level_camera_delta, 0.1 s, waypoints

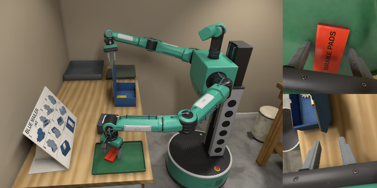R -222 645 1592, 16 85 -49, -99 15 -6, 35. L -136 860 791, 0 100 1, -91 -1 43, 72. Base. Camera 880, 1 52 86, 100 -2 0

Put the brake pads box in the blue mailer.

R500500500501501500500 L500500500500499500499 B500500500
